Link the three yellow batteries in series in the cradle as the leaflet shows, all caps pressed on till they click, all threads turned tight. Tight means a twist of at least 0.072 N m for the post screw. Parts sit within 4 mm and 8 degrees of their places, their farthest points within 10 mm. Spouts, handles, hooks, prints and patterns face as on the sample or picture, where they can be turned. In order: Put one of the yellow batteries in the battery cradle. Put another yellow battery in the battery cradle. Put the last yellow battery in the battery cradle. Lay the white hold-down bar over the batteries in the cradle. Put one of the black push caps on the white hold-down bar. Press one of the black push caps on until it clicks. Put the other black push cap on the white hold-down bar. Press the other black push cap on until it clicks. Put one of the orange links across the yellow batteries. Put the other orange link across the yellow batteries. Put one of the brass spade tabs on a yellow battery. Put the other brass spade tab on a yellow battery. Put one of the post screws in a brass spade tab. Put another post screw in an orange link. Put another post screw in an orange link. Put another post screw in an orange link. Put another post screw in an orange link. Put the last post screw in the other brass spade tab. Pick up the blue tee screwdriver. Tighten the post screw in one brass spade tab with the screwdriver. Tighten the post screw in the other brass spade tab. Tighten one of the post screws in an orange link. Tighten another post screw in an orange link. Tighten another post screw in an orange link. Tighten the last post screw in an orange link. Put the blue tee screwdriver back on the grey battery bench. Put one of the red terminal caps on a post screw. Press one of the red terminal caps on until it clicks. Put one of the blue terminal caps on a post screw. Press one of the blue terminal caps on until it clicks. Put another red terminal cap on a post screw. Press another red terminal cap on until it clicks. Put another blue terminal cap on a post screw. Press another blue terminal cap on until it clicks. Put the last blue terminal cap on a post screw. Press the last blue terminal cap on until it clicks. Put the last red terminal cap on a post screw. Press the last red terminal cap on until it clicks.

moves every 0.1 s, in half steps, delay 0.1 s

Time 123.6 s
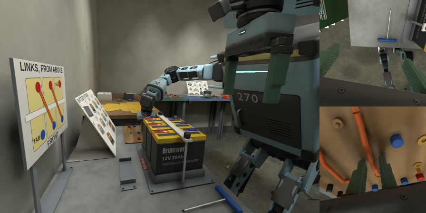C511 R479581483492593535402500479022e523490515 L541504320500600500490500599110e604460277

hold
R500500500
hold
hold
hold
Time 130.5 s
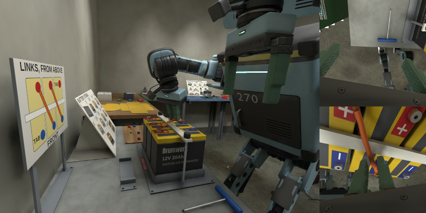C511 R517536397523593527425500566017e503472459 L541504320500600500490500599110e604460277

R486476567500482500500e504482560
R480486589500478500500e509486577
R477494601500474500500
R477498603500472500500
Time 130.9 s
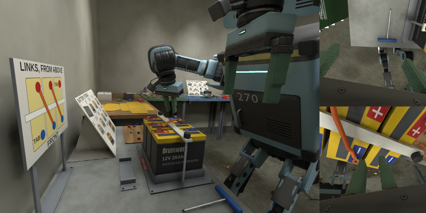C511 R513531413519594530416500555022e505470476 L541504320500600500490500599110e604460277

R477500605502472500500
R477500603502474500500
R477504603502474500500e536506593
R477510601502472500500e540510589
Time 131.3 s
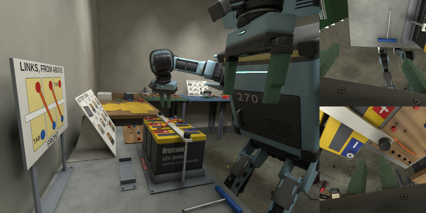C511 R508531436513593533407500536022e511472496 L541504320500600500490500599110e604460277

R480524595500472500500e541522577
R480540589500472500500e543528573
R480554585502472500500e544528565
R481564581502472500500
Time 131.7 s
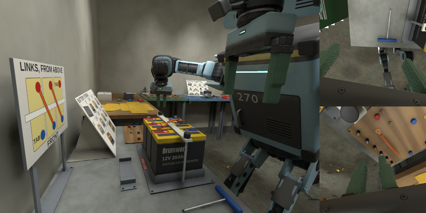C511 R503538457505593535401500515022e521478513 L541504320500600500490500599110e604461277

R481566577500472500500
R483568579500472500500
R483566579500472500500
R483564577500474500500
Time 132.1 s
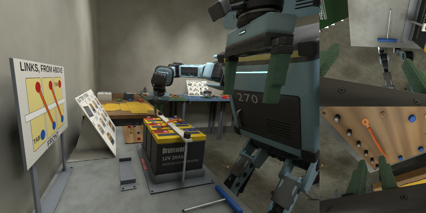C511 R499553474498593536400500494022e532485525 L541504320500600500490500599110e604460277

R483560571500476500500
R486554563500478502500
R489540547502482502500
R494524530500488500500
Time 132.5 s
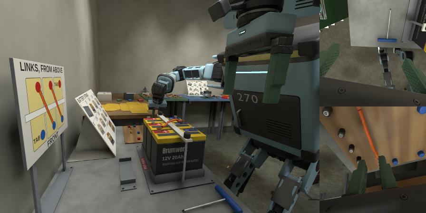C511 R496566489492593535403500477022e540488531 L541504320500600500490500599110e604460277

R495510512
hold
hold
hold
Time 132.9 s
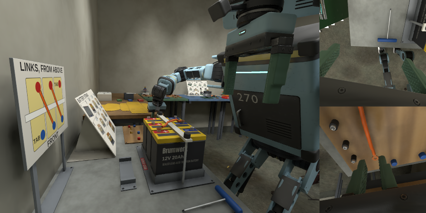C511 R495568492491593534404500474022e541488532 L541504320500600500490500599110e604460277

hold
R500510500
R502522500
R502536500
R502546500
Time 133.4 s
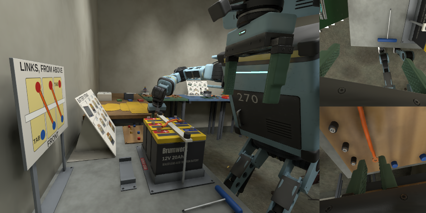C511 R495571492491593534404500474022e540489531 L541504320500600500490500599110e604460277

R500546498
R500540498
R502528500
R502516500
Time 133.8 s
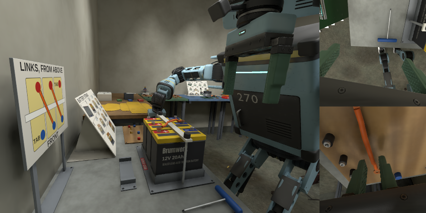C511 R495580492491593535404500474022e536490528 L541504320500600500490500599110e604460277

R500506500
hold
hold
R500500500500500500478
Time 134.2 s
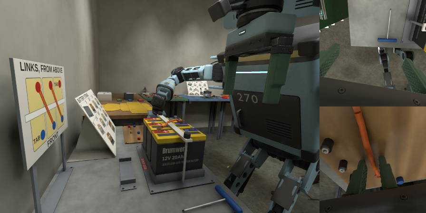C511 R495582492491593535404500474022e536490528 L541504320500600500490500599110e604460277

hold
hold
hold
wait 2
R500486498
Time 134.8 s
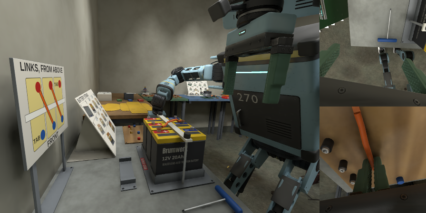C511 R495582492491593535404500474007e536490528 L541504320500600500490500599110e604460277

R500470494500504500500
R503448486500510500500
R506430476500514500500
R506416464500520500500
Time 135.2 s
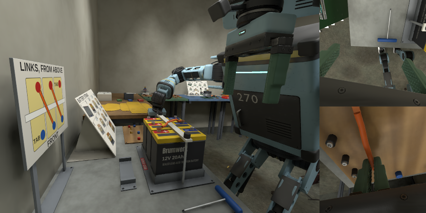C511 R496573490492593535402500479007e537489529 L541504320500600500490500599110e604460277

R509410456502526500500
R511408451502530500500
R511408449500530500500
R511408449500530498500e468472476
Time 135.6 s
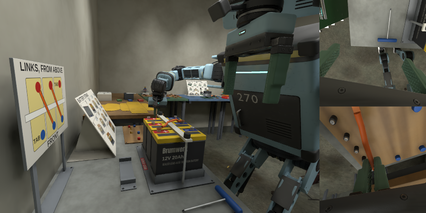C511 R498553480499593536400499498007e533486526 L541504320500600500490500599110e604460277

R511410449500530498500e466466472
R512416445500530500500
R514428439500530500500
R515448425500528500500
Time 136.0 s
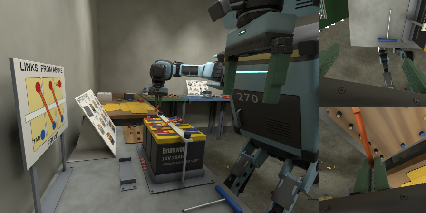C511 R501534468507593535402499521007e525479518 L541504320500600500490500599110e604460277

R518468413500528500500
R518488403500530500500
R521498397498530500500e451482421
R521500395498530500500e455480417
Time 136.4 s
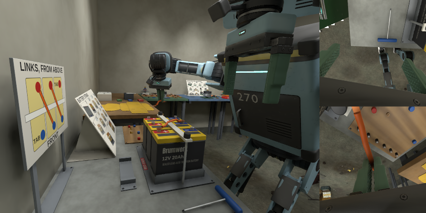C511 R505528448514593533409499542007e514475502 L541504320500600500490500599110e604460277

R521502395498530500500e459486415
R521508399498528500500e465496418
R518510409498524500500e473496424
R515518429498520500500
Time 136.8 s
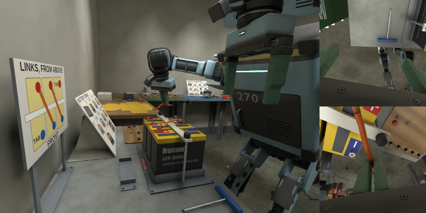C511 R509529426521593529420500560007e507473484 L541505320500600500490500599110e604460277

R511526453500514500500
R506528476500508500500
R501522492
hold
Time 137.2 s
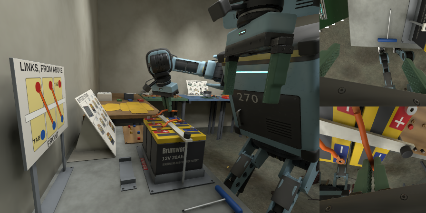C511 R511534416524593527426499567007e505475478 L541504320500600500490500599110e604460277

hold
R500500500
hold
R500502500
R500508500
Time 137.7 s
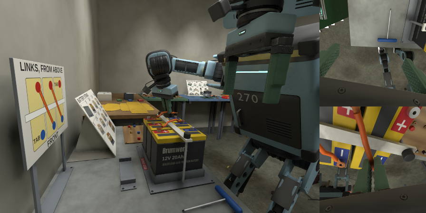C511 R511535416524593527426500567007e505475478 L541504320500600500490500599110e604460277

R498514500
R498516500
R498514500498500500500
R500508502
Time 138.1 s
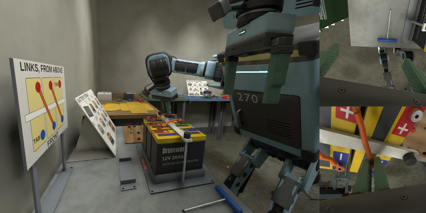C511 R511538416524594526426500567007e505477478 L541504320500600500490500599110e604460277

R500502502
hold
hold
R500504500
R500506500
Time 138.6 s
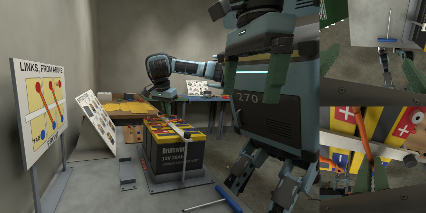C511 R511539417524594526426500567007e505477478 L541504320500600500490500599110e604460277

hold
hold
R500502500500500500510
hold
hold
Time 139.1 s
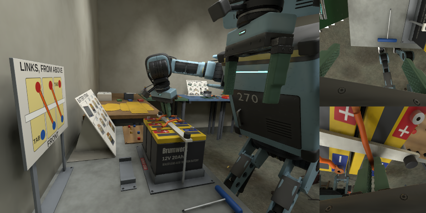C511 R511539417524593526426500567016e504477478 L541504320500600500490500599110e604460277

hold
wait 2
R500490500
R498478504
R487468517498502502500
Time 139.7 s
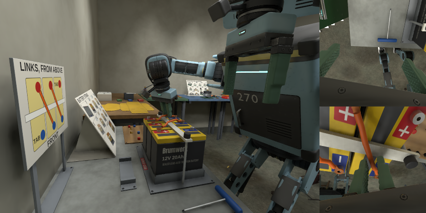C511 R511538417524594526426500567017e505476479 L541504320500600500490500599110e604460277

R476466532498506504497
R463474552496510506500
R452486567496512506500e523494570
R445496577494512506500e529498574
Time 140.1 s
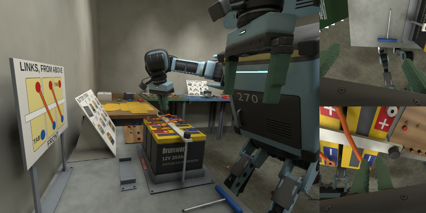C511 R505532425522595522430500571014e508475490 L541504320500600500490500599110e604460277

R441502580493514508500e531504570
R441514580495514508500
R445526577495514508500
R447540573495514510500
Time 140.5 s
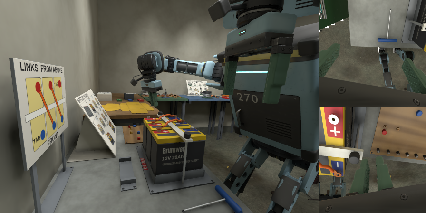C511 R492533443520597516437500578014e515477505 L541504320500600500490500599110e604460277

R447548571495514510500
R449554569495512510500
R449558569495512510500
R450558567495514510500e520516525
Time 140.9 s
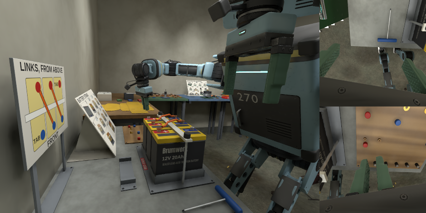C511 R480544458514598510446499584014e521482513 L541504320500600500490500599110e604460277

R449558569495514510500e515510519
R449558569495514510500
R450556567495514510500
R449556569495514510500
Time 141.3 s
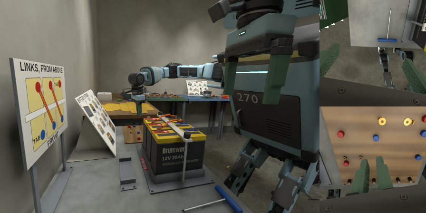C511 R469557473509600505455500589014e524485517 L541504320500600500490500599110e604461277

R452558567495514510500
R454554563497512508500
R460544554497510508500
R471532538498508506500
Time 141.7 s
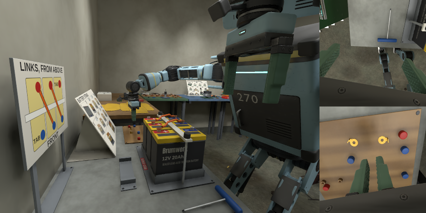C511 R458569488503600501464500593014e523490516 L541504320500600500490500599110e604461277

R482520525498506504500
R491510509
hold
hold
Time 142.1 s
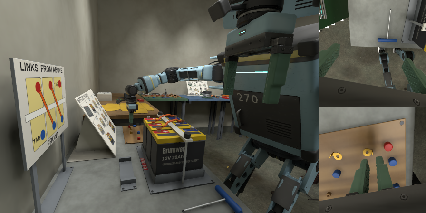C511 R455573492501600500467500595014e523491516 L541504320500600500490500599110e604460277

R500498500
hold
hold
R498512500
R498526500
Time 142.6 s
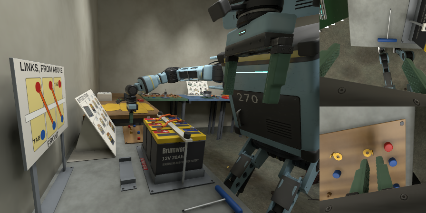C511 R455573492500600500467500595014e523491515 L541504320500600500490500599110e604460277

R498538500
R498542500e491510485
R500534500e491506487
R500520500
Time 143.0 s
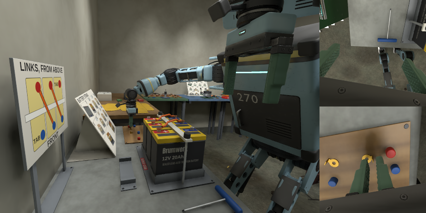C511 R454581492501600500467500595014e521493512 L541504320500600500490500599110e604460277

hold
hold
hold
R500500500500502500486
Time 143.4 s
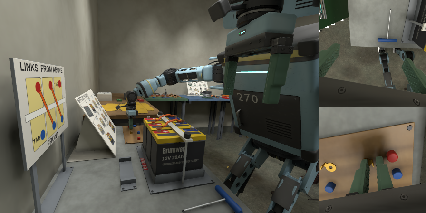C511 R454583492500600500467500595014e520494512 L541504320500600500490500599110e604460277

hold
R500500500500500500500
hold
hold
hold
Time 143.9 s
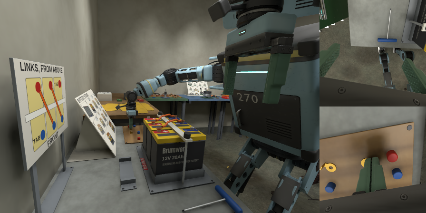C511 R454583492500600500468500595000e520494512 L541504320500600500490500599110e604460277

R502490498
R502476496500496500500
R505460486500490500500
R510450473500484500500
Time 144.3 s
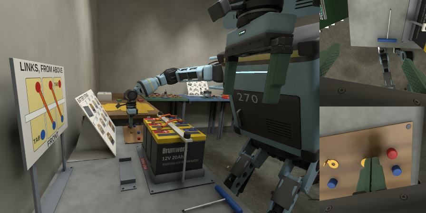C511 R455578491500600500465500594000e521492514 L541504320500600500490500599110e604460277

R515446459500476500500
R521446449500468500500
R524446445500464500500
R524448443500464500500
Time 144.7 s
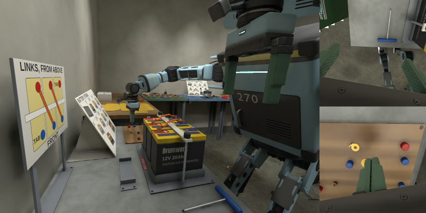C511 R460566480500600500445500583000e523488517 L541504320500600500490500599110e604460277

R524450441500464500500
R524450441500464500500e496480496
R522448441500464498500
R524448441500464498500
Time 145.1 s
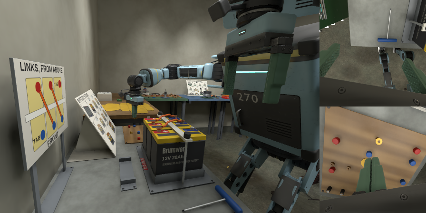C511 R465554468500600500424499565000e523484516 L541504320500600500490500599110e604460277

R524450441500464498500
R522450443498464500500
R524450443498464500500
R524448441500464500500
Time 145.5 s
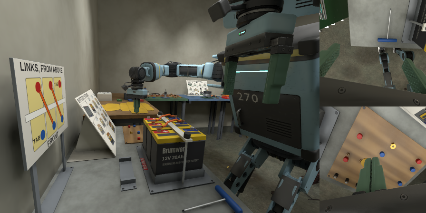C511 R470543455500600500409500542000e521482513 L541504320500600500490500599110e604460277

R524448441500464500500e482476475
R524450441500464500500
R524456441500464500500
R526462438500464498500
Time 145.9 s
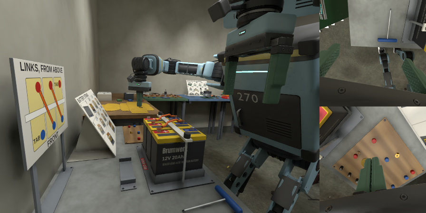C511 R476532442499600500401499515000e517477507 L541504320500600500490500599110e604460277

R526474434500464498500
R529486430500464500500
R531498430500466500500e477488456
R528504434498468500500e479488457
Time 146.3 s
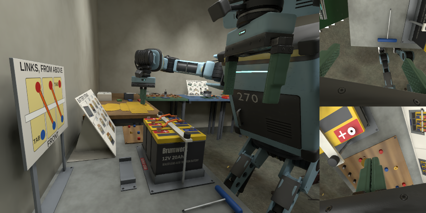C511 R482529427500600500401500488000e512475498 L541504320500600500490500599110e604460277

R521512447498474500500
R517520461500480500500
R510522477500490500500
R505518490
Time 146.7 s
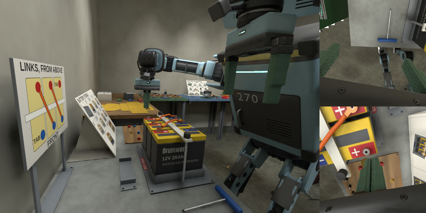C511 R486532418499600500404500473000e509475491 L541504320500600500490500599110e604460277

R500510498
hold
hold
R500500500500498500500
hold
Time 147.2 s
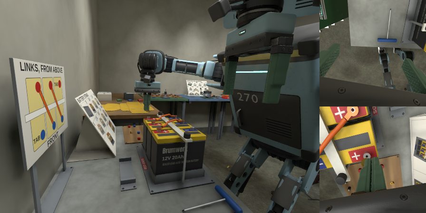C511 R486534418499600500404499473000e509476491 L541504320500600500490500599110e604460277

hold
R500506500
R500512500
R500518500500502498500
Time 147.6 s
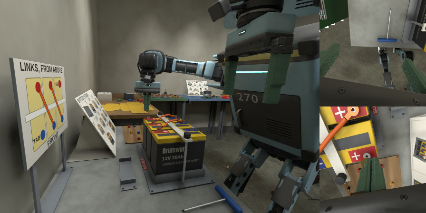C511 R486535418499600500404499472000e508476491 L541504320500600500490500599110e604460277

R500522502
R500520502
R500516500
hold
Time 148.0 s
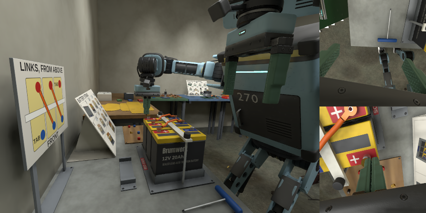C511 R486539418500600500404500473000e508478491 L541504320500600500490500599110e604460277

hold
hold
R500502500
R500506500
hold
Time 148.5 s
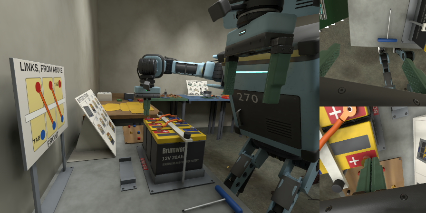C511 R486540418500600500404500473000e508479491 L541504320500600500490500599110e604460277

hold
hold
R500500500500500500516
hold
hold
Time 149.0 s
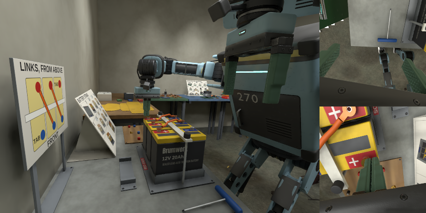C511 R486540418500600500404500473007e508479491 L541504320500600500490500599110e604460277

hold
hold
hold
R500488502
R498474506
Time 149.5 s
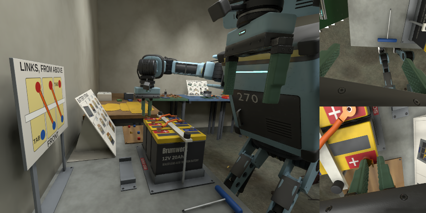C511 R486540418500600500404500473016e508478491 L541504320500600500490500599110e604460277

R489464519500506500500
R479464539500510500500
R468474562500516500500e519488541
R459490579500522500500e527496552
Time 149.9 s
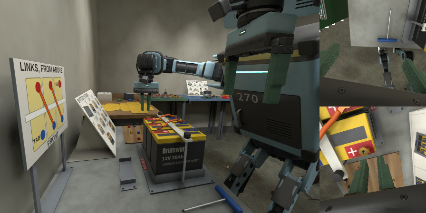C511 R483533424500600500402500478016e511476497 L541504320500600500490500599110e604460277

R454512585500526500500e525508548
R457532581500526500500
R461554574502526500500
R465568568502526500500
